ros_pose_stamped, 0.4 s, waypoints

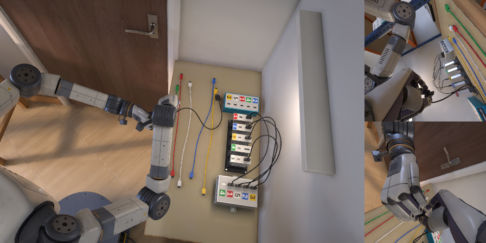R 622 -242 987, 21 -31 -93, 67 74 -9, 0, tips 16 35 124, 16 53 125, 6 45 63, -10 43 56, -22 42 51. L 602 -229 977, 72 -68 -12, 65 73 -22, 7, tips 15 -31 124, 16 -63 125, 6 -44 74, -10 -40 66, -21 -39 59. Base. Camera 207 -480 2000, 37 17 -91, 50 -86 4
right_pose: {position: {x: 0.6224, y: -0.2421, z: 0.9875}, orientation: {x: 0.343, y: 0.920, z: -0.109, w: 0.158}}
right_gripper: {position: 0.0000}
right_thumb: {thumb_x: 0.0162, thumb_y: 0.0354, thumb_z: 0.1239}
right_index: {index_x: 0.0163, index_y: 0.0534, index_z: 0.1255}
right_middle: {middle_x: 0.0065, middle_y: 0.0449, middle_z: 0.0628}
right_ring: {ring_x: -0.0104, ring_y: 0.0432, ring_z: 0.0557}
right_little: {little_x: -0.0220, little_y: 0.0419, little_z: 0.0511}
left_pose: {position: {x: 0.6018, y: -0.2291, z: 0.9774}, orientation: {x: 0.196, y: 0.722, z: -0.312, w: 0.586}}
left_gripper: {position: 0.0073}
left_thumb: {thumb_x: 0.0152, thumb_y: -0.0311, thumb_z: 0.1240}
left_index: {index_x: 0.0157, index_y: -0.0633, index_z: 0.1251}
left_middle: {middle_x: 0.0064, middle_y: -0.0437, middle_z: 0.0743}
left_ring: {ring_x: -0.0096, ring_y: -0.0404, ring_z: 0.0659}
left_little: {little_x: -0.0213, little_y: -0.0394, little_z: 0.0593}
base: {forward: 0.0000, left: 0.0000, turn_left: 0.000}

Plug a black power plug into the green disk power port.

right_pose: {position: {x: 0.6225, y: -0.2420, z: 0.9876}, orientation: {x: 0.343, y: 0.920, z: -0.109, w: 0.158}}
right_thumb: {thumb_x: 0.0206, thumb_y: 0.0571, thumb_z: 0.1151}
right_index: {index_x: 0.0207, index_y: 0.0331, index_z: 0.1160}
right_middle: {middle_x: 0.0065, middle_y: 0.0449, middle_z: 0.0626}
right_ring: {ring_x: -0.0106, ring_y: 0.0436, ring_z: 0.0555}
right_little: {little_x: -0.0215, little_y: 0.0412, little_z: 0.0512}
left_pose: {position: {x: 0.6095, y: -0.2360, z: 0.9758}, orientation: {x: 0.197, y: 0.723, z: -0.313, w: 0.584}}
left_gripper: {position: 0.0077}
left_thumb: {thumb_x: 0.0148, thumb_y: -0.0308, thumb_z: 0.1242}
left_index: {index_x: 0.0153, index_y: -0.0644, index_z: 0.1252}
left_middle: {middle_x: 0.0063, middle_y: -0.0436, middle_z: 0.0738}
left_ring: {ring_x: -0.0097, ring_y: -0.0405, ring_z: 0.0660}
left_little: {little_x: -0.0209, little_y: -0.0395, little_z: 0.0587}
